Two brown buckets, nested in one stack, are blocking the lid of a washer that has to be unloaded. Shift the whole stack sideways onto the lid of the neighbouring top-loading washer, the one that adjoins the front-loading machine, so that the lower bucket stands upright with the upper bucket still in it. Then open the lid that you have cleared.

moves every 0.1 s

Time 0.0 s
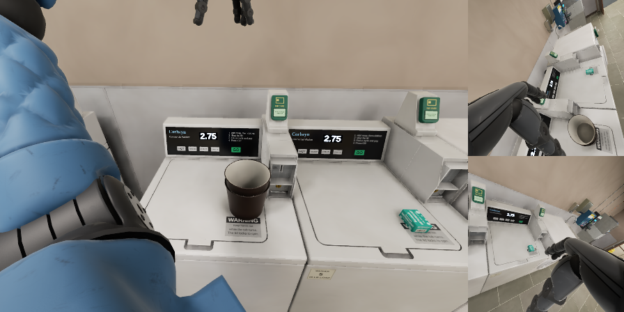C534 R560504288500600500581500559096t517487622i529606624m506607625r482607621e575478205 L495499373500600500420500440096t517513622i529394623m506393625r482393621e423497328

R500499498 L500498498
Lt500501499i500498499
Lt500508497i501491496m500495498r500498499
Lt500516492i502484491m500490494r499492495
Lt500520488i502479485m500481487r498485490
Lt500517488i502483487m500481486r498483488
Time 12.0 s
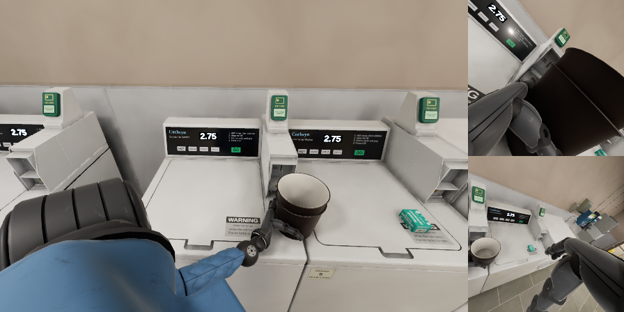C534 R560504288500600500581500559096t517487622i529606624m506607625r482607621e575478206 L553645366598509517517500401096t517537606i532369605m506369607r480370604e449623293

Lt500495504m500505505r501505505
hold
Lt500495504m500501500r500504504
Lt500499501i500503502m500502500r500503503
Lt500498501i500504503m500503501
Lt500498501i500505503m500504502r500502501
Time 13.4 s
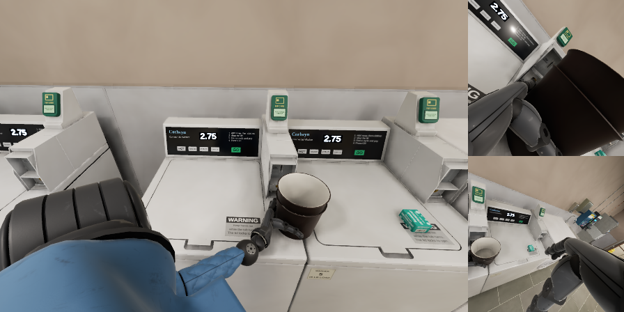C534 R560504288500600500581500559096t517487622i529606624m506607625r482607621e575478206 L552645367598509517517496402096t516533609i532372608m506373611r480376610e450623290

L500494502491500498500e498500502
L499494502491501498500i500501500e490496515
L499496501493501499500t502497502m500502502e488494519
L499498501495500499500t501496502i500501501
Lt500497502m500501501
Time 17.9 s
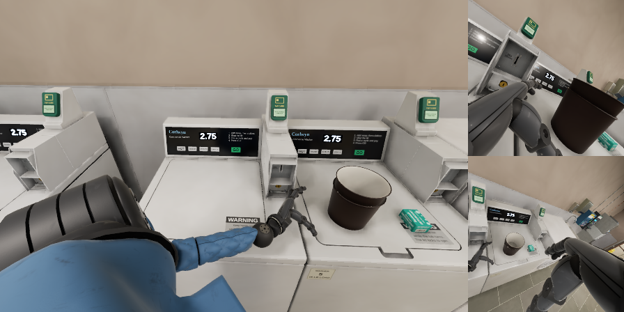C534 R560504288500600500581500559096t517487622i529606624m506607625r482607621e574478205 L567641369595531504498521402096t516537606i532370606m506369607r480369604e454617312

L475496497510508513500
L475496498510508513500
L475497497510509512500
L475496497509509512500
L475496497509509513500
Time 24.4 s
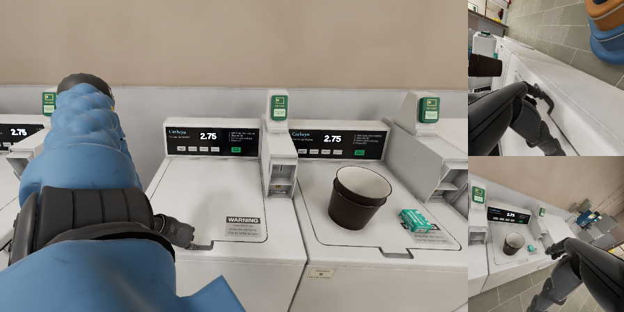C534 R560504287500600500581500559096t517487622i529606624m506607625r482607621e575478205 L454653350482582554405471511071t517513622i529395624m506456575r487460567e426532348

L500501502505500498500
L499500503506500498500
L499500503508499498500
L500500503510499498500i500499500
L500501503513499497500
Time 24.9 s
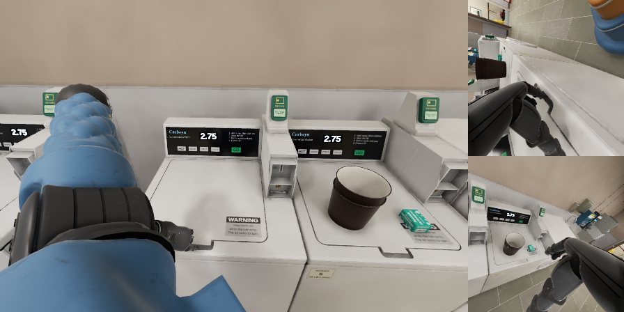C534 R560504288500600500581500559096t517487622i529606624m506607625r482607621e575479206 L454654350486576563404475509072t517513622i529394623m506456575r487460567e424537347

L499501503517499496500
L499501504519498495500
L499500505520497495500i500502501
L500498506520497495500
L500496507520497495500i500505502
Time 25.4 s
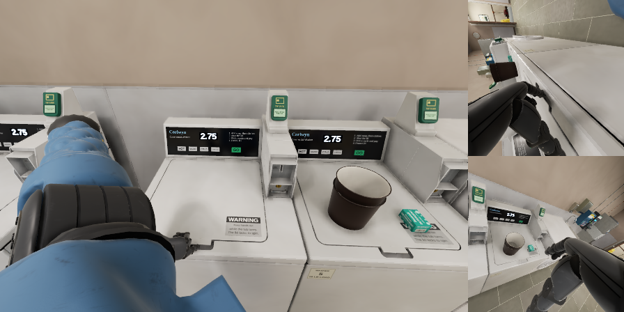C534 R560504288500600500581500559096t517487622i529606624m506607625r482607621e575479206 L453654349493555583402482504074t517513622i530390622m506456575r487460567e417551343

L501489508520497495500i499507502
L502482508519497495500i499508503
L503473509517496494500i499511504
L502468509515496494500i499512505
L501474504511497495500i499510503
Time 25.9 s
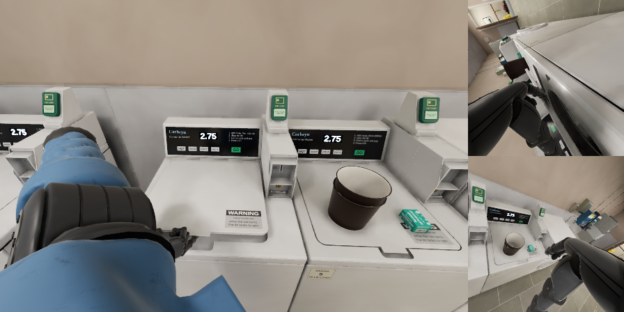C534 R560504288500600500580500559096t517487622i529606624m506607625r482607621e575479206 L453643349495532595401487499072t517513622i529393623m506456575r487460567e414557339

L501481502508497496500i499509503
L500489501
hold
Li500503501
Li500502501
L500494502
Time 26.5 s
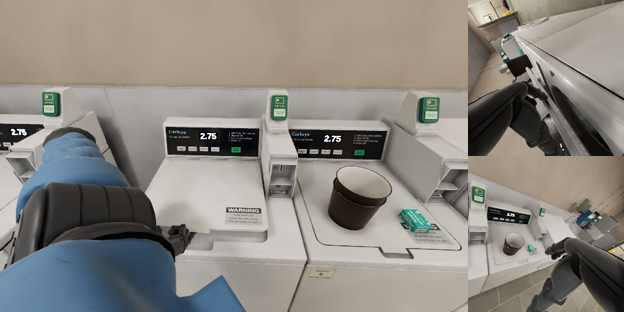C534 R560504288500600500580500559096t517487622i529606624m506607625r482607621e575478205 L453641350494528596401489497070t517513622i529398625m506456575r487460567e413557339

L500490502503499498500i500501500
L500485503504500497500
L500475505506500496500i500501500
L500464507509499496500
L500455509512499495500i500499500
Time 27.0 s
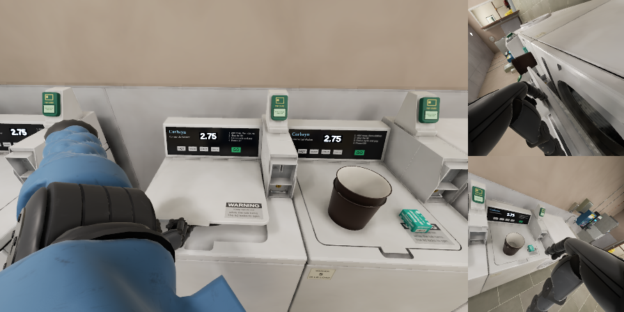C534 R560504288500600500581500559096t517487622i529606624m506607625r482607621e575478205 L453632351495521598400492497070t517513622i529397625m506456575r487460567e415552341

L500449512514499494500
L500446515515499494500
L501446518516499494500i500499500
L502448520515499494500e513470506
L503451521513500494500e508466501
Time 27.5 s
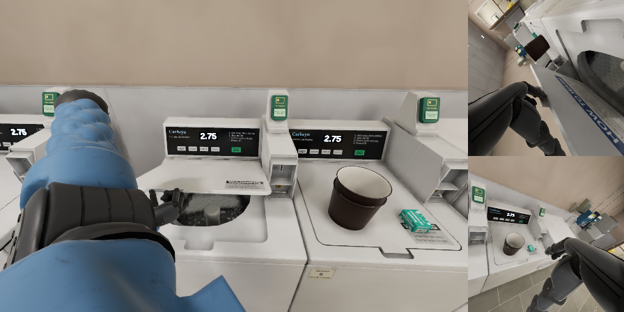C534 R560504288500600500581500559096t517487622i529606624m506607625r482607621e575478205 L453605359496497600400499496071t517513622i529395624m506456575r487460567e423538346

L503451524511500495500e506460496
L502450527510499495500e503455491
L502451530508499496500e499452484
L503452533507499496500e494453477
L502454535507499496500e489458472
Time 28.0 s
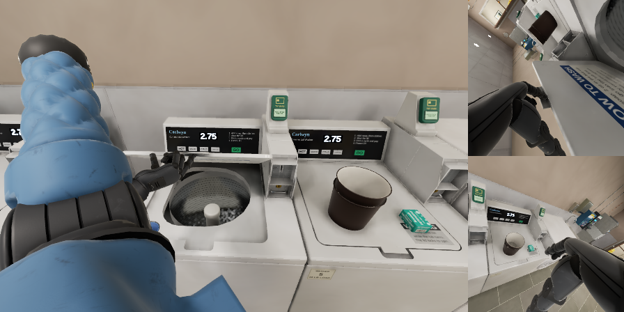C534 R560504288500600500581500559096t517487622i529606624m506607625r482607621e575479205 L454581374496483598400505496071t517513622i529395624m506456575r487460567e424514340

L501456537506499497500e488466471
L501458538505500497500e494471476
L502460540504499497500
L502462541503498498500i500501500
L502464542502497498500
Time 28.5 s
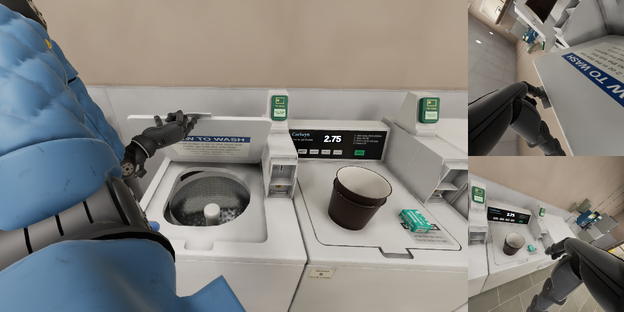C534 R560504288500600500581500559096t517487622i529606624m506607625r482607621e575479205 L455560396494476597400507496072t517513622i529394623m506456575r487460567e422498328

L503466543501495499500
L503468543500493499500i500502501
L503471545500493499500
L503474546501494499500i500503501e508502508
L503478548501493499500
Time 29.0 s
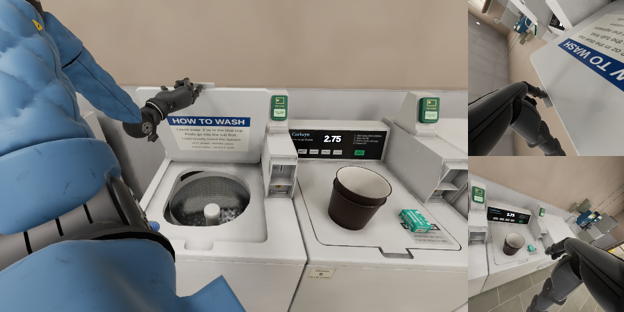C534 R560504288500600500581500559096t517487622i529606624m506607625r482607621e575479205 L456544421485474595401508486072t517513622i529393623m506456575r487460567e425495328

L503481549500493499500i500504501
L502484548500494499500
L502486547500494500500
L502489541501494500500
L502492533501495500500e510517518
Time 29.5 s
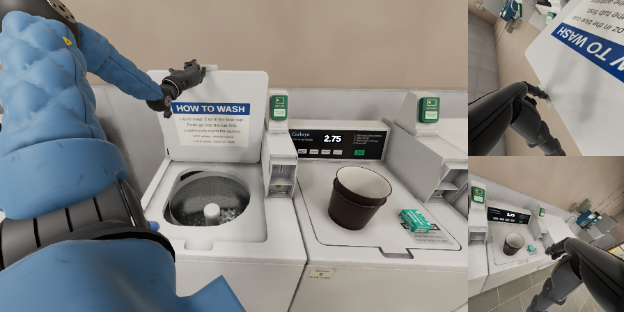C534 R560504288500600500580500559096t517487622i529606624m506607625r482607621e575478205 L458537447474473593404509475071t517513622i529396624m506456575r487460567e429503337

L502495527500496500500e510516516
L502496524500497500500i500503500e508517514
L501497521500498500500i500503501e507517513
L500497519501498500500i500504501
L500498518501498500500i500504501
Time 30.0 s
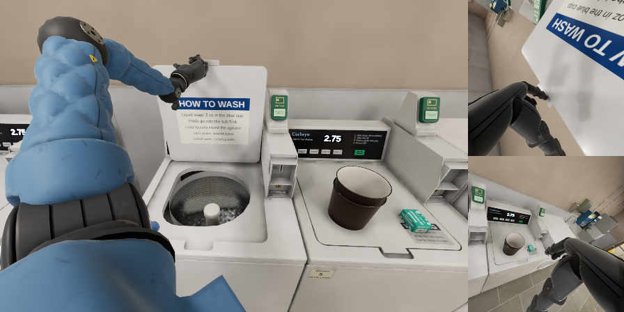C534 R560504287500600500581500559096t517487622i529606624m506607625r482607621e575478205 L459535462469473591405509470069t517513622i529399625m506456575r487460567e433511344

L501498518500498500500i500504501
L501498517500497500500i500504501
L501498517i500498500
L501499517500498500500i501494499
L500499517500498500500i501492498
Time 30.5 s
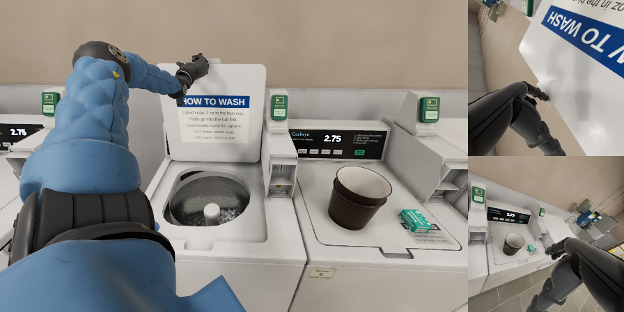C534 R560504287500600500581500559096t517487622i529606624m506607625r482607621e575478205 L459535473465473589406509466069t517513622i528400625m506456575r487460567e439520350

L500499514
L501499510501499500500
L501498504
hold
hold
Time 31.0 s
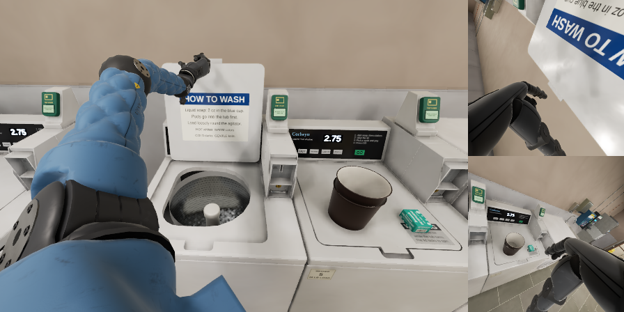C534 R560504287500600500581500559096t517487622i529606624m506607625r482607621e575478205 L460536478463472589407510464071t517513622i529395624m506456575r487460567e445525353

hold
hold
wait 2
L500498496
hold
hold
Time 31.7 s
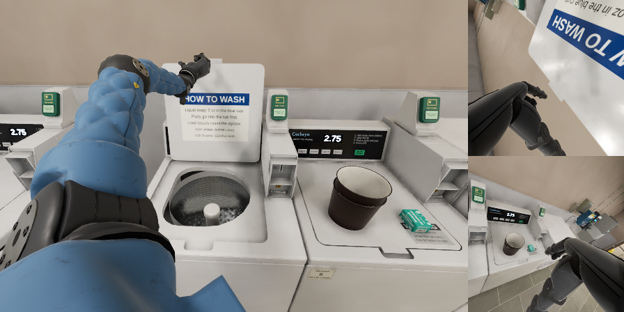C534 R560504287500600500581500559096t517487622i529606624m506607625r482607621e575478205 L460536478463472589407510464071t517513622i529395624m506456575r487460567e445525353

hold
L500498494
L500499489
L499501480
L499503472e479485488
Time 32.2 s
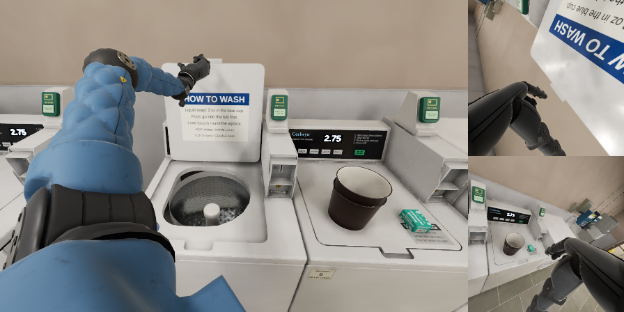C534 R560504287500600500581500559096t517487622i529606624m506607625r482607621e575478205 L460537473463472589407510464071t517513622i529395624m506456575r487460567e440522351

L499505464e478482486
L500506459e481479484
L500507456e486477484
L499507456
L498506461
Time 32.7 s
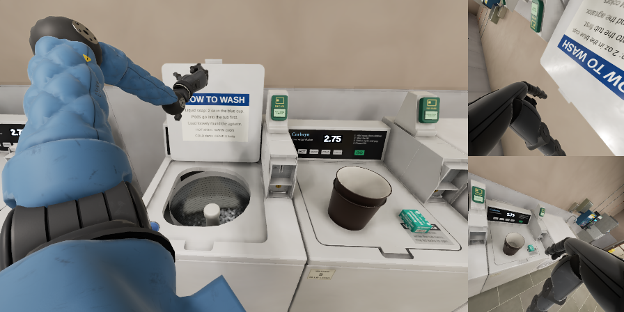C534 R560504287500600500581500559096t517487622i529606624m506607625r482607621e575478205 L459542451463472589407510464071t517513622i529395624m506456575r487460567e431510342

L498505468500500500500
L499502478
L499500486
L499499493
hold
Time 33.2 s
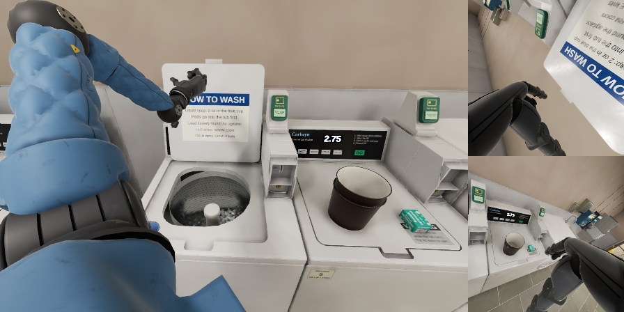C534 R560504287500600500581500559096t517487622i529606624m506607625r482607621e575478205 L459544443463472589407510464071t517513622i529395624m506456575r487460567e429505338

L500498498
hold
hold
hold
hold
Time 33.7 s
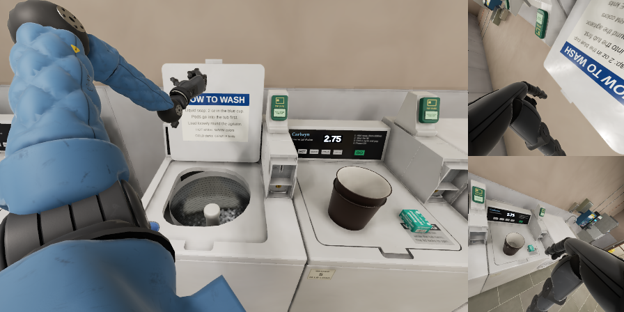C534 R560504287500600500581500559096t517487622i529606624m506607625r482607621e575478205 L459544443463472589407510464071t517513622i529395624m506456575r487460567e429505338

hold
hold
hold
hold
hold
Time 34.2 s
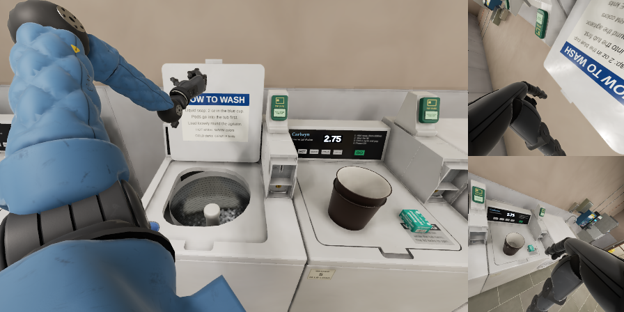C534 R560504287500600500581500559096t517487622i529606624m506607625r482607621e575478205 L459544443463472589407510464071t517513622i529395624m506456575r487460567e429505338

done
